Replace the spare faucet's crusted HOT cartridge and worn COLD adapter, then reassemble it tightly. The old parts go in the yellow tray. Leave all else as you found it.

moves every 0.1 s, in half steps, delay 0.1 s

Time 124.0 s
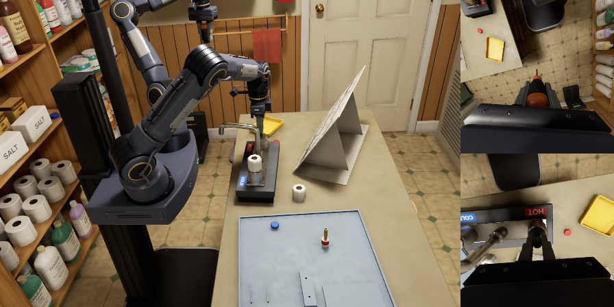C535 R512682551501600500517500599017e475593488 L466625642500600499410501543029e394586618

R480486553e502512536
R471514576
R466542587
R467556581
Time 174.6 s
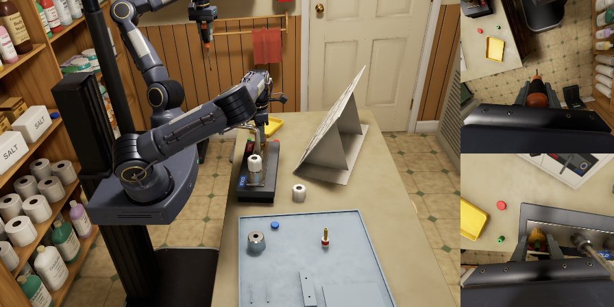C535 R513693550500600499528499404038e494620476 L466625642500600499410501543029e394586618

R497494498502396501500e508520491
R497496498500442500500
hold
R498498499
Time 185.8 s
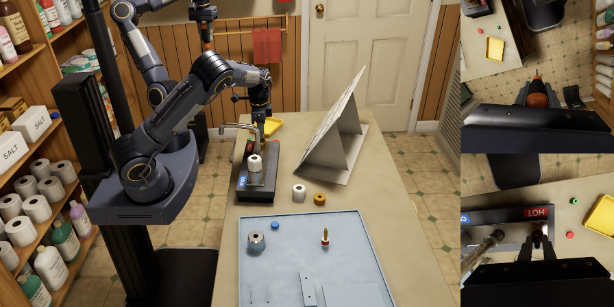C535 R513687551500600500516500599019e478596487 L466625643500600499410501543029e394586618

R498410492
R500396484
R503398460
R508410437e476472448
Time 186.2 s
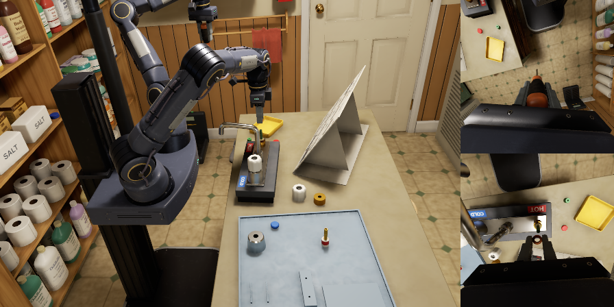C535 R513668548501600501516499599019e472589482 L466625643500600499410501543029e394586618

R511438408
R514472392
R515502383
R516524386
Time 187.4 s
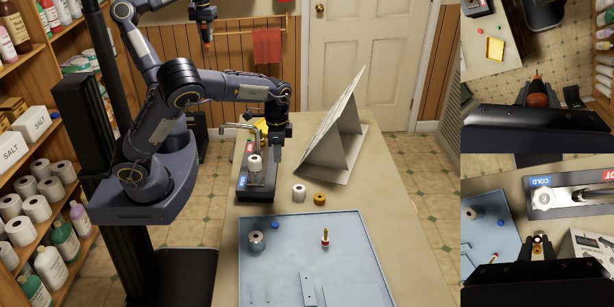C535 R523680488500600500516500599019e465588446 L466625642500600499410501543029e394586618

R513576410
R511578413
R510580417
R510582422
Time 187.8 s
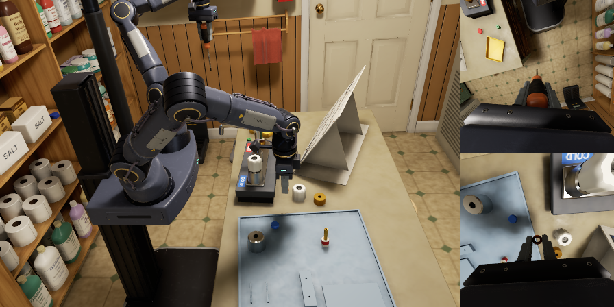C535 R526697470500600500516500599019e468595439 L466625642500600499410501543029e394586618

R508578437
R505572454e523544477
R502552478
R498532492
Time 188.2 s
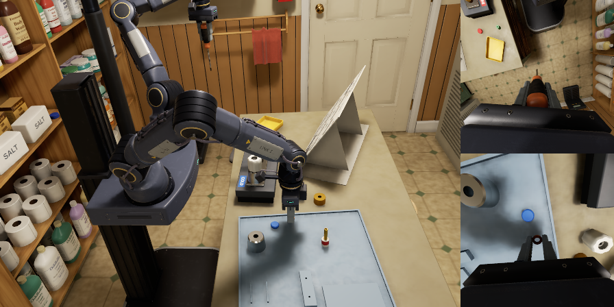C535 R528712458500600500516500599019e473604435 L466625642500600499410501543029e394587618

R498514499
hold
hold
hold
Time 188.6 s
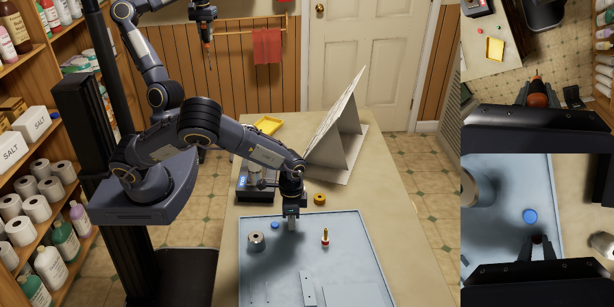C535 R528715458500600500516500599019e474604435 L466625642500600499410501543029e394587618

R497500501500500500513
hold
hold
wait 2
R498498499
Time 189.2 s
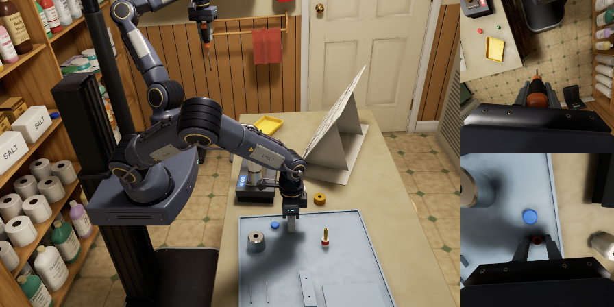C535 R528715458500600500516500599032e474604435 L466625642500600499410501543029e394587618

R499486502
R498464503
R495438520
R492422544501500498500
R490412567499500497500
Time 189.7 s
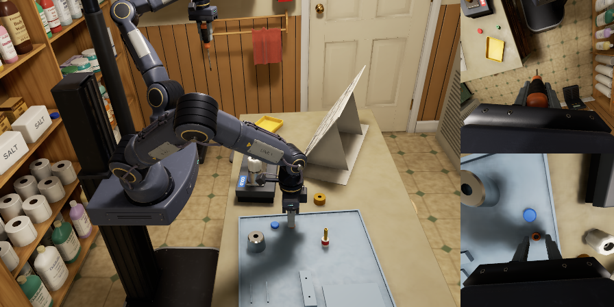C535 R527707460500600500516500599032e470598437 L466625642500600499410501543029e394587618

R486412578499500497500
R485416582499500497500
R486420585499502497500e480466533
R485422587499500497500e483472532
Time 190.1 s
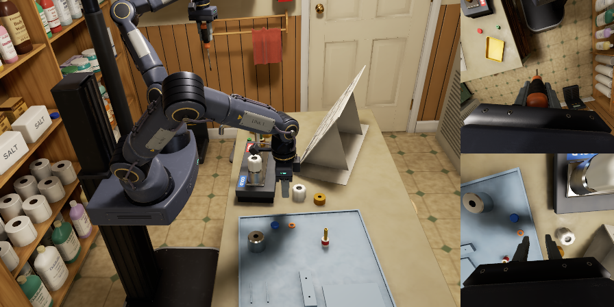C535 R525689476503600500517500599032e465589444 L466625642500600499410501543029e394586618

R484426588499500497500e486474534
R483428593500500496500e489476538
R482430595500500496500e494480541
R483432597500500496500e497484543
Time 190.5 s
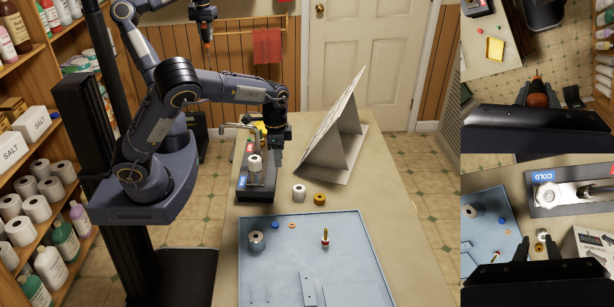C535 R522675495506600499517500599032e462584452 L466625642500600499410501543029e394586618

R482436599499500497500
R482442604499500497500
R482450604500500496500
R481462608500500496500
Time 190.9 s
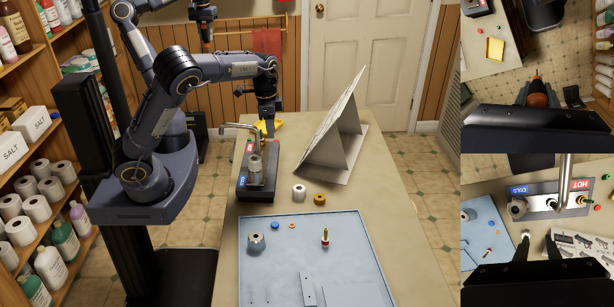C535 R519662516508600499517500599032e463582462 L466625643500600499410501543029e394586618

R481474612499500495500
R481496612499500495500
R482526604500500496500
R485560582502500497500e531528561
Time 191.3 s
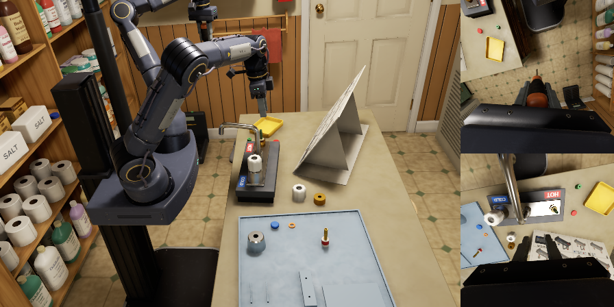C535 R515659539511599498517501599032e467584478 L466625643500600499410501543029e394586618

R489588557e534534549
R492592533501500498500e529530536
R494576513e522524525
R495550504e513514513
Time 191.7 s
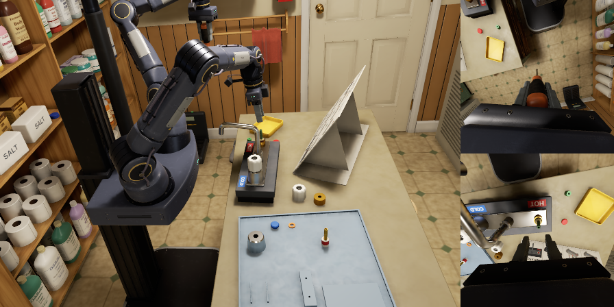C535 R513676550512599498517500598032e473590486 L466625642500600499410501543029e394586618

R498524499e507508504
hold
hold
R498520496500500500497
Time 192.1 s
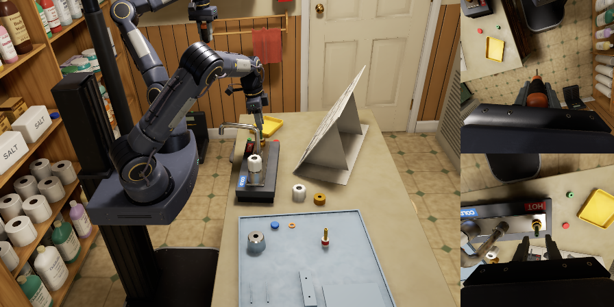C535 R513680551513599498517500599032e474591487 L466625642500600499410501543029e394586618

R498544496
R498550496
R498540499
R498520499
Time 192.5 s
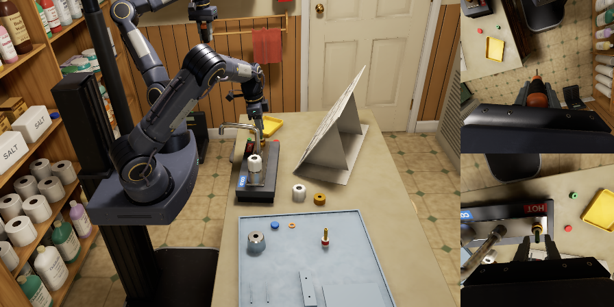C535 R513688550512599498517500599029e476594489 L466625643500600499410501543029e394586618

R497508498
hold
hold
R498498499
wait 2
R498498499501500498470
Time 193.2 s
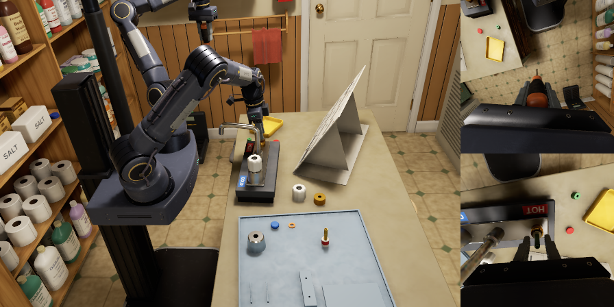C535 R513690550512599498517500599029e476595489 L466625643500600499410501543029e394586618

hold
hold
hold
hold
